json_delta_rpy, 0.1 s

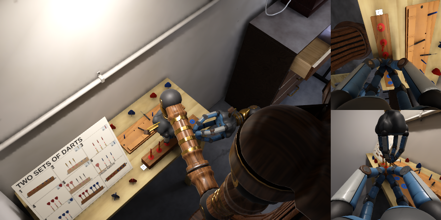R 442 -77 110, 42 91 -2, 64 -31 -71, 15, tips 0 -17 179, 17 0 179, 0 17 179, -17 0 179. L 520 34 112, 0 0 -100, 80 60 0, 0, tips 0 10 179, 10 -1 179, -2 -10 179, -10 1 179. Base. Camera 46 575 1431, 37 -40 -84, -70 -71 3

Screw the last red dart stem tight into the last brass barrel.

{"left": {"position": {"x": 0.3, "y": 0.4, "z": 2.3}, "thumb": {"thumb_x": 1.0, "thumb_y": 4.9, "thumb_z": 3.0}, "index": {"index_x": 6.0, "index_y": -1.0, "index_z": 4.0}, "middle": {"middle_x": -0.9, "middle_y": -8.1, "middle_z": 5.2}, "ring": {"ring_x": -7.0, "ring_y": 0.9, "ring_z": 4.0}}}
